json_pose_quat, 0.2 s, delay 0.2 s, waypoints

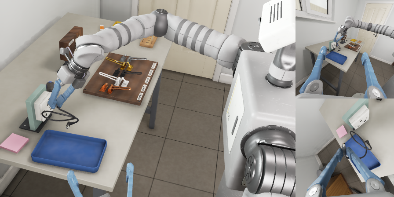R 675 -100 221, 48 11 -87, -47 -81 -36, 12. L 423 252 328, 38 -92 -7, -92 -39 -1, 124. Camera 294 758 960, 6 -79 -61, -99 -14 9
{"right": {"position": [0.675, -0.100, 0.221], "rotation": [0.126, -0.925, 0.283, -0.219], "gripper": 0.012}, "left": {"position": [0.423, 0.252, 0.328], "rotation": [0.376, 0.607, -0.407, 0.570], "gripper": 0.124}}

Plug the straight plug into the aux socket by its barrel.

{"right": {"position": [0.683, -0.187, 0.202], "rotation": [0.034, -0.966, 0.147, -0.209], "gripper": 0.000}}
